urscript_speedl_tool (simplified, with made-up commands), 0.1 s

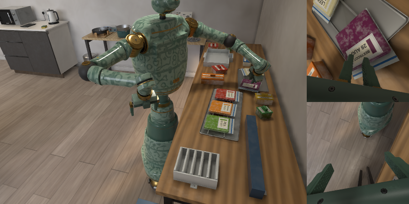R -80 608 842, -10 94 33, 96 0 30, 110. L 680 750 1356, 9 81 57, 20 55 -81, 20. Base. Camera 1702, -3 55 83, 100 6 0

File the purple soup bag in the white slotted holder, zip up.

right: speedl(in_tool([0.000, 0.000, 0.000, 0.00, 0.00, 0.00]), a=5)
right: rq_move(0)
left: speedl(in_tool([-0.041, 0.053, -0.085, 0.28, 0.49, 0.94]), a=5)
left: rq_move(209)
set_base([0.000, 0.000, 0.00])
